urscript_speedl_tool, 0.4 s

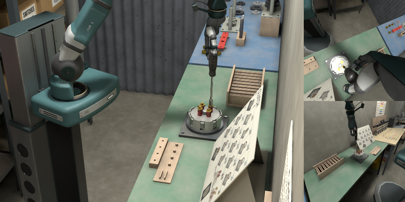R 204 736 1594, 5 80 -60, -7 60 80, 54, tips 15 12 124, 24 81 125, 6 82 125. Base. Camera 1041, -1 50 86, 100 2 0

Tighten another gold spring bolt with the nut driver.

speedl(in_tool([0.005, 0.001, 0.007, 0.00, -1.26, -1.68]), a=5)
rq_move(111)
set_thumb([0.000, 0.000, 0.000])
set_index([0.000, 0.000, 0.000])
set_middle([0.000, 0.000, 0.000])
set_base([0.000, 0.000, 0.000])
